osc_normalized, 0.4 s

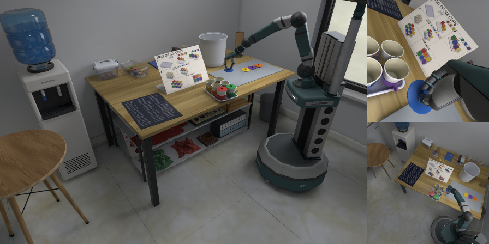R 541 -241 899, 0 -1 -100, 88 -47 0, 8, tips 15 35 124, 21 58 125, 4 58 125. Base. Camera 919 1623 1678, 0 -83 -56, -100 3 -4

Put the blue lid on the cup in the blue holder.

[0.208, 0.569, -0.004, -0.008, 0.004, 0.284, 1.00, 0.000, 0.000, 0.000, 0.000, 0.000, 0.000, 0.000, 0.000, 0.000, 0.000, 0.000, 0.000]
